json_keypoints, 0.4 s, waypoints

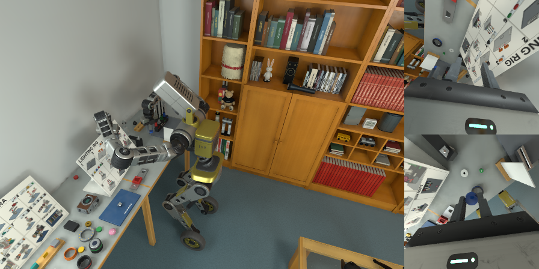R 362 -56 194, 0 0 -100, -52 -86 0, 27. L 442 224 314, 11 -33 -94, 95 32 0, 45. Base. Camera -389 1094 1227, 24 -75 -62, -94 -33 3
{"right": {"points": [361.9, -56.2, 314.5, 374.2, -35.6, 194.5, 349.6, -76.1, 194.4]}, "left": {"points": [428.7, 263.9, 426.9, 472.9, 234.7, 314.4, 411.4, 214.0, 314.3]}, "base": [0.0, 0.0, 0.000]}

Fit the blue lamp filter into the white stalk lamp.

{"right": {"points": [404.6, -182.7, 380.2, 419.0, -171.1, 260.1, 389.4, -194.5, 260.2]}, "left": {"points": [428.8, 263.5, 426.8, 473.0, 234.4, 314.4, 411.5, 213.7, 314.3]}, "base": [-0.1, -0.1, 0.000]}
